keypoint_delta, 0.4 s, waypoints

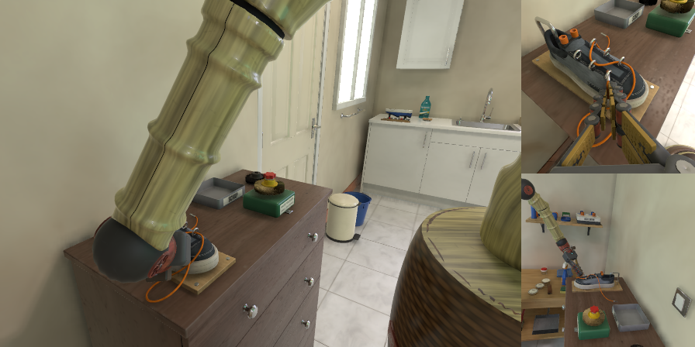R -172 361 508, -8 60 80, 99 0 11, 3. Base. Camera 440, 0 33 94, 100 -1 0

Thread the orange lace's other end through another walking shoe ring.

R475480518540534473531534465 B500500500
